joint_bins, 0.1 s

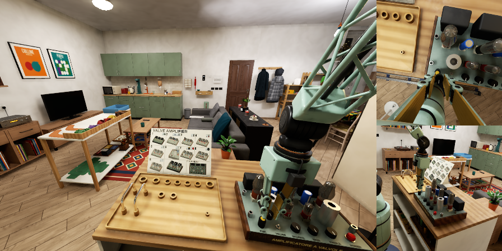R joints 37 -3 142 3 42 -17, 318 -197 1031, 2 4 -100, -38 -93 -4, 28. Torso joints 15. Base. Head -17 20. Camera 69 183 1485, 90 -27 -34, -29 -96 0

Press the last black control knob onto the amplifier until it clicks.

134 132 128 128 124 125 0 128 128 128 128 128 128
